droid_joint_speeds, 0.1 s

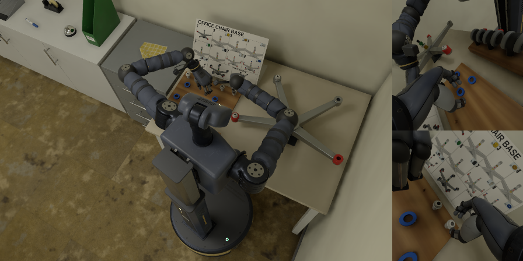R joints 79 -5 -93 79 -130 62 -124, 510 206 832, 0 0 -100, 80 61 0, 34, tips 15 22 124, 24 71 126, 7 71 125, -10 40 66, -22 39 60. L joints 65 83 -73 113 120 -71 -73, 380 312 871, 0 0 -100, 9 100 0, 35, tips 15 -22 124, 24 -72 125, 6 -72 126, -10 -40 66, -21 -40 59. Torso joints 617. Base. Camera -302 -423 2300, 29 37 -88, 65 -76 -11

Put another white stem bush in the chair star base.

[-0.10, 0.01, -0.07, -0.02, -0.10, -0.08, 0.04, 0.65, 0.000, 0.000, 0.000, 0.000, 0.000, 0.000, 0.000, 0.000, 0.000, 0.000, 0.000, 0.000, 0.000, 0.000, 0.000, 0.01, 0.00, 0.00, 0.00, 0.00, -0.01, 0.00, 0.64, 0.000, 0.000, 0.000, 0.000, 0.000, 0.000, 0.000, 0.000, 0.000, 0.000, 0.000, 0.000, 0.000, 0.000, 0.000, -0.003, 0.000, 0.000, 0.00]
